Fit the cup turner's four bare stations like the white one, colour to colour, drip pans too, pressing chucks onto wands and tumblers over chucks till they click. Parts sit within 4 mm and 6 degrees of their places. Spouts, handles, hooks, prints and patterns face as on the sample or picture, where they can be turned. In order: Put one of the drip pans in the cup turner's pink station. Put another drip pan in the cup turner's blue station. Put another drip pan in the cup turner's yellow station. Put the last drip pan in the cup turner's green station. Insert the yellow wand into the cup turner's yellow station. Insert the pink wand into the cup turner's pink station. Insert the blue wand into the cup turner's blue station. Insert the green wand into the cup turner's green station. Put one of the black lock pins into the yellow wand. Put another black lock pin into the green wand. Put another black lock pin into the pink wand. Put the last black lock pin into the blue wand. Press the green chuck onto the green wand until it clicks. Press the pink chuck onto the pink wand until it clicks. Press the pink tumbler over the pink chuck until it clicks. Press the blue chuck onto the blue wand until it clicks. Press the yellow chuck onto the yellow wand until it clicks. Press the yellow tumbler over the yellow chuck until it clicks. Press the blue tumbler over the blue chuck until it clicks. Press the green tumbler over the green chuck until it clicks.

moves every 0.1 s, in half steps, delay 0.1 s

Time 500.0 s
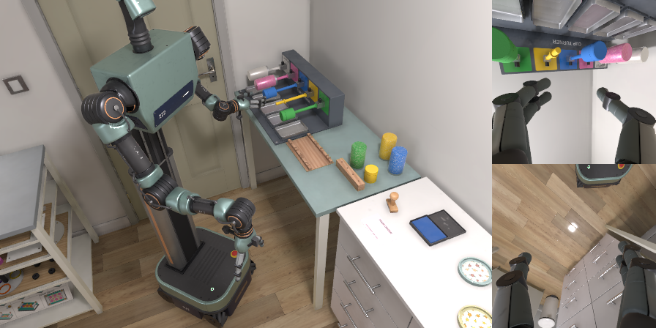C541 R478761422500600500548500588126t500425646i512574647m488574647e407713461 L492736634568519571429492570069t500544645i512457647m488458647e400682638

B566494500
B569494499
B568494499
B566494499
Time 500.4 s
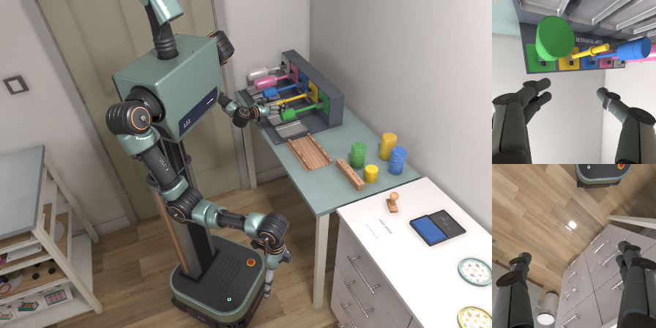C541 R501761406500600500548500588126t500425646i512574647m488574647e429713446 L516736618568519571430492570069t500544645i512457647m488458647e423682623

B563494500
B556495500
B547495500
B538496499
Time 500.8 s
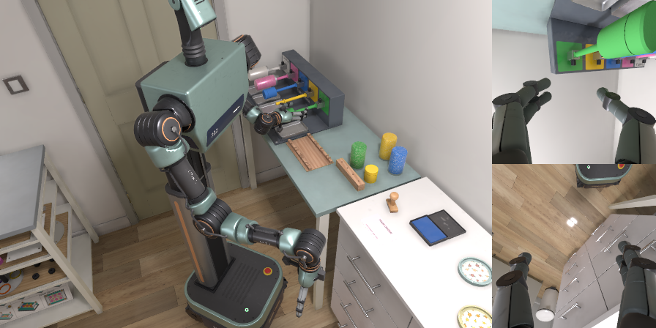C541 R523762391499600500548500588126t500425646i512574647m488574647e451713431 L538736603568519571430491570069t500544645i512457647m488458647e445682608

B529497499
B517499500
hold
hold
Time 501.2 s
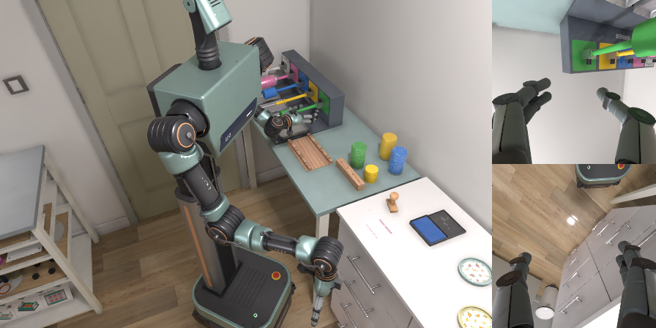C541 R532762385499600500548500587126t500425646i512574647m488574647e462713424 L547736597568519571430491570069t500544645i512457647m488458647e455682601

hold
hold
hold
hold
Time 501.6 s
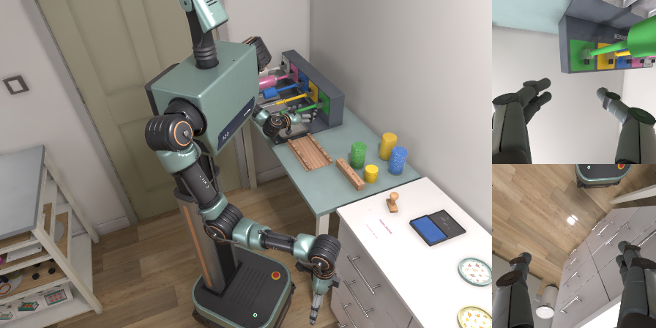C541 R530761386500600500548500587126t500425646i512574647m488574647e462713424 L545736598568519570430492571069t500544645i512457647m488458647e455682601

hold
hold
hold
L504500491495498503500
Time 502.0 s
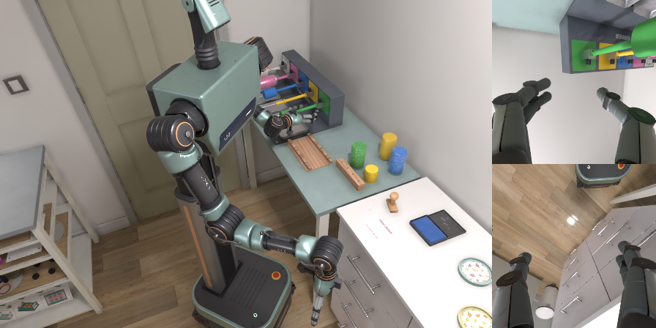C541 R531761386500600500548500587126t500425646i512574647m488574647e462713424 L546736597568519570430492571069t500544645i512457647m488458647e456682601

L515502477489498506500
L529504459481496510500
L540508447476494515500
L546510439471492518500
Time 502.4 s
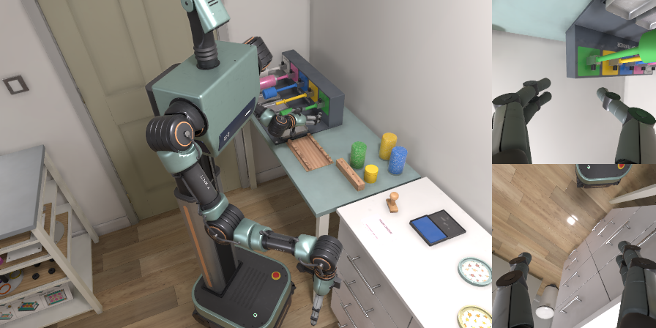C541 R531761386500600500548500587126t500425646i512574647m488574647e462713424 L550737592565530570428494569069t500544645i512457647m488458647e458685600

L547510435469490518500
L548510433469490520500
L548510433469492520500
L550510431469494520500
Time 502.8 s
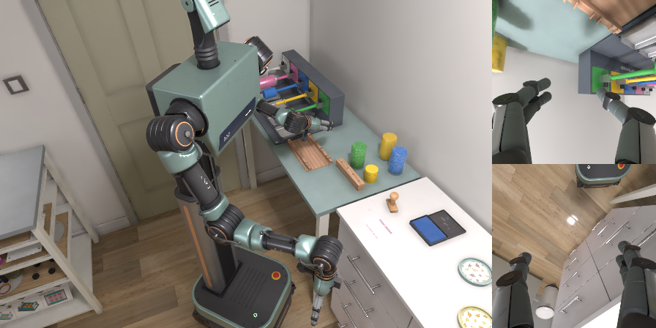C541 R531761386500600500548500587126t500425646i512574647m488574647e462713424 L561740578555553565424499565069t500544645i512457647m488458647e468697593

L550510433469492518500
L548510433469492518500
L548512433469492520500
L548512433469492520500
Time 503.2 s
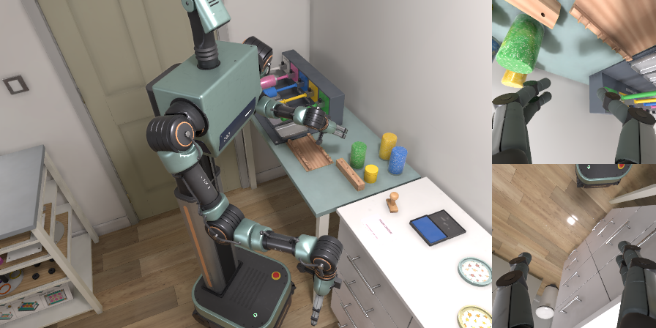C541 R531761386500600500548500587126t500425646i512574647m488574647e462713424 L571743563543573554420502561069t500544645i512457647m488458647e484708585

L550512433469492520500
L550516433469490520500
L551518437469490518500
L553522438469490520500
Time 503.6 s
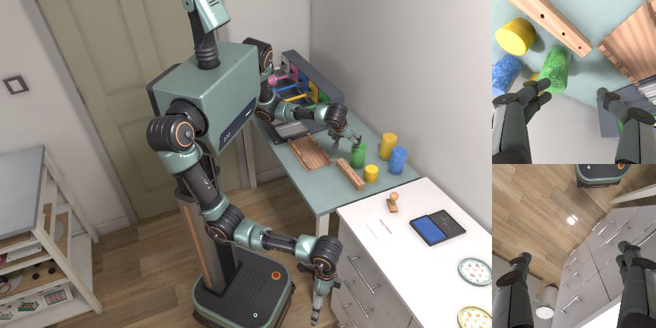C541 R531761386500600500548500587126t500425646i512574647m488574647e462713424 L582747549528588538416503554069t500544645i512457647m488458647e502712575

L554526442469492520500
L557528447469492520500
L559530454467492517500
L558534462469492518500
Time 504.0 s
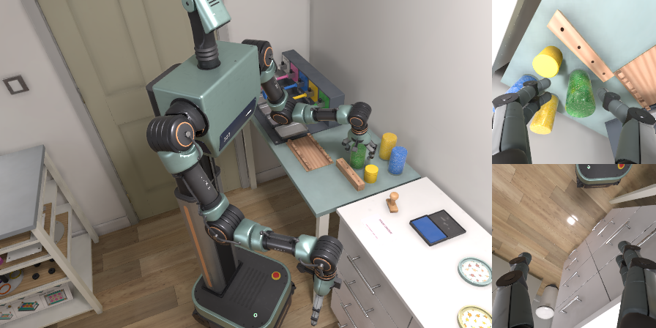C541 R531761386500600500548500587126t500425646i512574647m488574647e462713424 L593753536512597519412502548069t500544645i512457647m488458647e517712567

L547534472474492517500
L535530479479494512500
L523522489484496507500
L509512496
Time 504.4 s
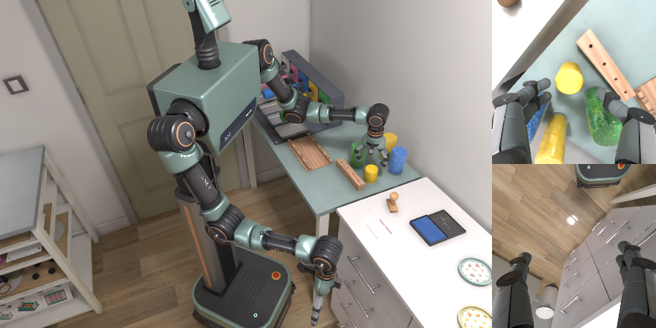C541 R531761386500600500548500587126t500425646i512574647m488574647e462713424 L603760530501600503410500543069t500544645i512457647m488458647e529708562

hold
hold
L498496500500500500500
L498498500
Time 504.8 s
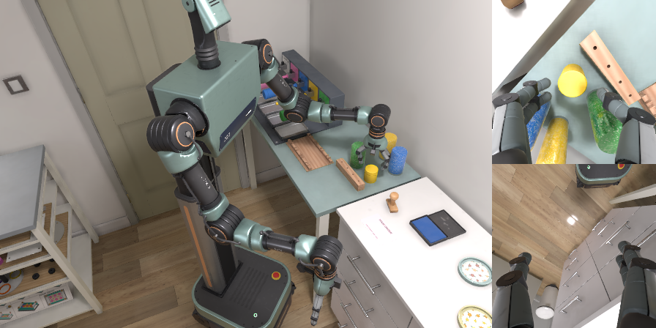C541 R531761386500600500548500587126t500425646i512574647m488574647e462713424 L604761530500600500410500543069t500544645i512457647m488458647e531707562

hold
hold
hold
L496496501
hold
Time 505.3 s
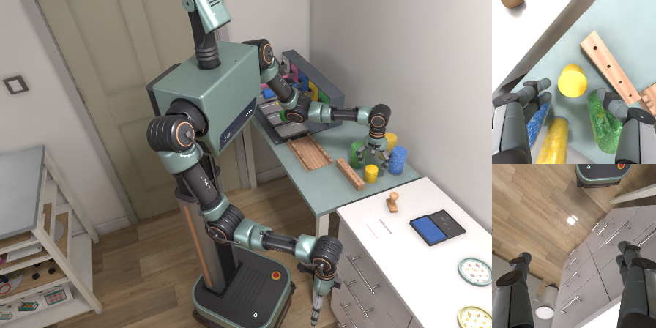C541 R531761386500600500548500587126t500425646i512574647m488574647e462713424 L604762530500600500410500543069t500544645i512457647m488458647e531707562

hold
hold
L498522498500502500500t500495500i500505500m500505500
L500544498
L498548498t500495500i500505500m500505500
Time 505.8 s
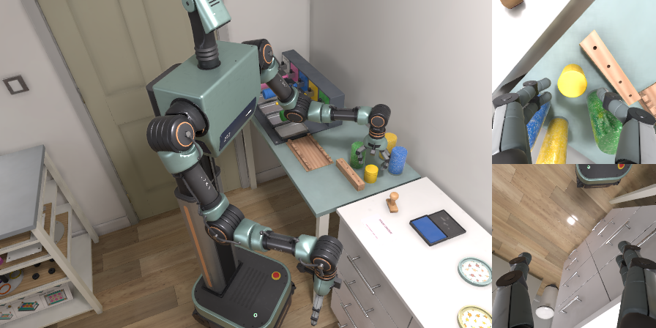C541 R531761386500600500548500587126t500425646i512574647m488574647e462713424 L604763530500600500410500543068t500543645i512458647m488458647e530708562

L498540500t500495500i500505500m500505500
L498522500t500495500i500505500m500505500
Lt500495500i500505500m500505500
Lt500496500i500505500m500505500
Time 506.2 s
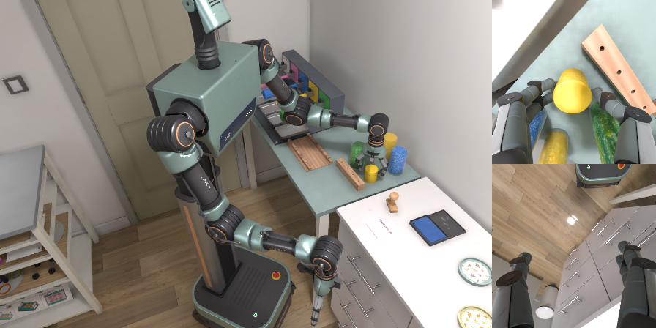C541 R531761386500600500548500587126t500425646i512574647m488574647e462713424 L604772529500600500410500544055t500536645i512464647m488464647e530709559

Lt500495500i500505500m500505500
Lt500496500i500505500m500505500
Lt500501500i500505500m500500499
Lt500489497i500509498m500509498
L498494502t500475492i500517495m500518495
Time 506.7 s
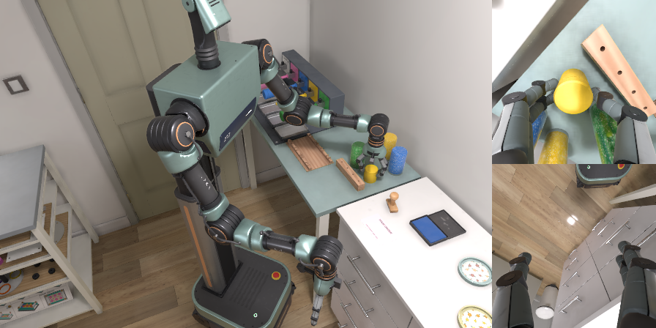C541 R531761386500600500548500587126t500425646i512574647m488574647e462713424 L604772529500600500410500544047t500533645i512469647m488469647e530709559

L498482502t500465487i500524492m500525493
L496466499t500467487i500524492
L488452497506500493500t500467487i500526492m500527492
L479446495513502487500t500468487
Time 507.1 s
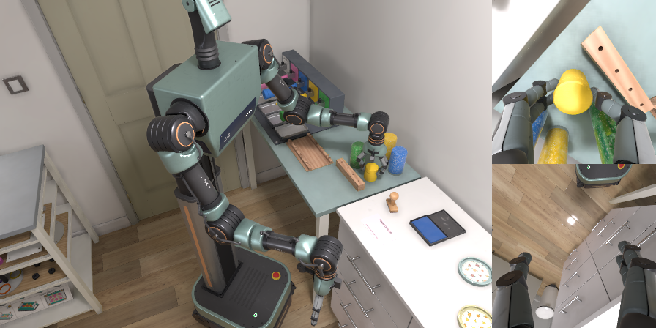C541 R531761386500600500548500587126t500425646i512574647m488574647e462713424 L604770529500600500410500544043t500530645i512471646m488470646e530708560

L465442492519504480500
L457436491524506475500
L448434495525508471500
L442438502525506471500
